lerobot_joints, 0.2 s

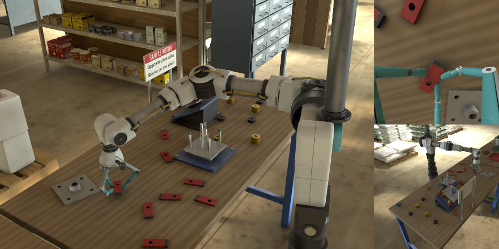R joints 93 13 -113 66 99 -69 25, 709 -64 1, 1 0 -100, 90 44 1, 29, tips 0 -29 166, 11 11 165, -14 11 165. Torso joints 336. Base. Camera 44 1062 988, 28 -83 -48, -95 -31 -1
{"j1.pos": 93.0, "j2.pos": 13.5, "j3.pos": -112.6, "j4.pos": 66.4, "j5.pos": 99.2, "j6.pos": -69.1, "j7.pos": 24.9, "grip.pos": 17, "thumb_x.pos": 0.0, "thumb_y.pos": -29.1, "thumb_z.pos": 166.2, "index_x.pos": 11.2, "index_y.pos": 10.9, "index_z.pos": 164.9, "middle_x.pos": -13.8, "middle_y.pos": 11.1, "middle_z.pos": 165.2, "t1.pos": 336.3, "forward.pos": 0.0, "left.pos": 0.0, "turn_left.pos": 0.0}

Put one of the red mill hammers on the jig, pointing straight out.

{"j1.pos": 99.4, "j2.pos": 25.7, "j3.pos": -115.6, "j4.pos": 86.5, "j5.pos": 97.6, "j6.pos": -67.6, "j7.pos": 31.2, "grip.pos": 8, "thumb_x.pos": 0.0, "thumb_y.pos": -13.9, "thumb_z.pos": 160.0, "index_x.pos": 9.4, "index_y.pos": -0.9, "index_z.pos": 160.8, "middle_x.pos": -10.5, "middle_y.pos": -0.2, "middle_z.pos": 160.9, "t1.pos": 337.3, "forward.pos": -0.1, "left.pos": -0.1, "turn_left.pos": 0.0}
